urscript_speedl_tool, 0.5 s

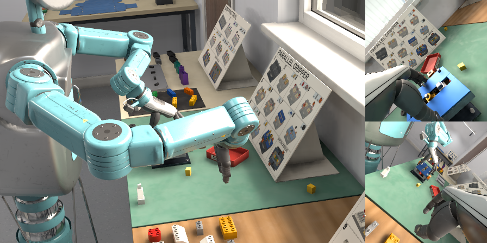R 61 640 1056, 0 100 0, -13 0 99, 18, tips 15 24 124, 15 70 126, 6 43 74. L -92 697 1389, 3 100 3, -99 3 -14, 85, tips 15 3 125, 24 -97 126, 6 -96 126. Base. Camera 773, -3 42 91, 100 6 0

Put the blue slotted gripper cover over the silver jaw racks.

speedl(in_tool([0.000, 0.000, 0.000, 0.00, 0.00, 0.00]), a=5) # right
rq_move(207) # right
set_thumb([0.000, 0.000, 0.000]) # right
set_index([0.000, 0.000, 0.000]) # right
set_middle([0.000, 0.000, 0.000]) # right
speedl(in_tool([0.000, 0.001, 0.002, 0.00, 0.00, -0.01]), a=5) # left
rq_move(20) # left
set_thumb([-0.002, 0.055, -0.004]) # left
set_index([0.001, -0.029, -0.003]) # left
set_middle([0.001, -0.031, 0.001]) # left
set_base([0.000, 0.000, 0.000])
